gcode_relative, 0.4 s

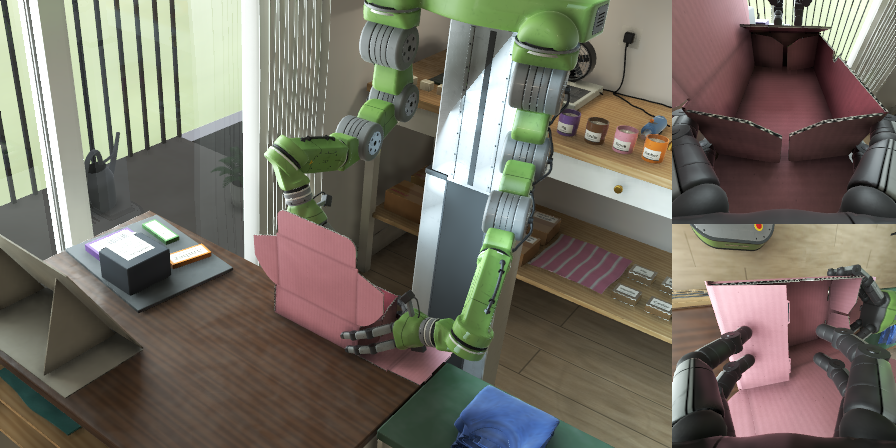R 495 -61 997, 0 41 -91, 0 91 41, 69, tips 18 -42 146, 18 43 147, -18 43 146, -18 -44 146. L 498 87 910, 1 -94 -35, -100 -1 0, 126, tips 18 81 138, 18 -86 139, -18 -79 141, -18 82 140. Base. Camera 1646 827 1968, -69 -51 -51, -62 79 5

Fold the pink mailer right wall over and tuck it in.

T1 G91 G1 X-0.2 Y3.4 Z-17.0 A-7.8 B0.0 C-0.1 S70.7
T1 M100 (thumb) 0.2 -1.3 0.9
T2 G91 G1 X-0.4 Y0.3 Z0.2
